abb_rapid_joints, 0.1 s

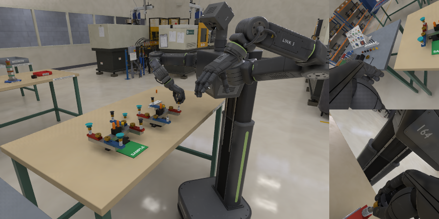R joints 90 42 -101 131 122 -71 -80, 246 -83 127, -4 1 -100, -93 35 4, 7, tips 14 28 105, 21 48 106, 5 48 105, -9 36 47, -18 35 43. L joints 67 122 -43 118 111 -71 5, 317 472 350, 0 0 -100, -100 0 0, 81, tips 13 10 103, 18 -89 104, 3 -89 105, -11 -90 102, -24 -88 86. Torso joints 740. Base. Camera 603 1023 521, -22 -91 -36, -97 24 0
T_ROB_R: MoveAbsJ [90.4,42.5,-101.4,131.5,122.0,-70.7,-79.7], vmax, fine, tool0;
T_ROB_R: g_MoveTo 7.3;
T_ROB_R: Set_thumb [13.7,28.4,105.0];
T_ROB_R: Set_index [21.4,48.2,106.1];
T_ROB_R: Set_middle [4.9,48.5,105.3];
T_ROB_R: Set_ring [-8.9,36.4,46.7];
T_ROB_R: Set_little [-18.4,35.1,43.0];
T_ROB_L: MoveAbsJ [67.3,121.9,-42.7,118.1,111.4,-71.0,5.1], vmax, fine, tool0;
T_ROB_L: g_MoveTo 80.6;
T_ROB_L: Set_thumb [12.6,10.3,103.3];
T_ROB_L: Set_index [17.8,-89.0,104.3];
T_ROB_L: Set_middle [3.4,-89.5,105.3];
T_ROB_L: Set_ring [-10.6,-90.1,102.1];
T_ROB_L: Set_little [-23.7,-87.8,85.8];
Set_torso [740.5];
Set_base [0.0,0.0,0.0];

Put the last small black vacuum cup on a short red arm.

T_ROB_R: MoveAbsJ [89.7,41.8,-102.1,130.8,121.1,-70.8,-80.0], vmax, fine, tool0;
T_ROB_R: g_MoveTo 0.0;
T_ROB_R: Set_thumb [16.7,44.4,99.8];
T_ROB_R: Set_index [18.5,38.2,102.3];
T_ROB_R: Set_middle [5.1,43.3,102.5];
T_ROB_R: Set_ring [-8.6,36.1,46.7];
T_ROB_R: Set_little [-18.0,35.1,43.2];
Set_base [0.1,0.0,0.0];
